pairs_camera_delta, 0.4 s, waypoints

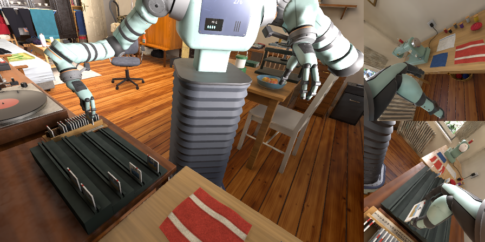R -338 -33 652, -16 80 57, 75 48 -45, 31, tips 13 10 105, 13 68 105, 5 38 52. L 299 -89 488, -8 85 53, -13 -53 84, 81, tips 13 10 103, 18 -89 104, 3 -90 105. Base. Camera 1217, 7 -85 -52

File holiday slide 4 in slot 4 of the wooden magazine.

R: position x=-35 y=-36 z=+55 rotation rx=+1.6 ry=-0.6 rz=+1.2 grip=-15 thumb thumb_x=+0 thumb_y=+9 thumb_z=-1 index index_x=+1 index_y=-8 index_z=-1 middle middle_x=+0 middle_y=+0 middle_z=+0 | L: position x=+0 y=+0 z=+0 rotation rx=-0.1 ry=+0.0 rz=+0.0 | base forward=+0 left=+0 turn_left=+0.0
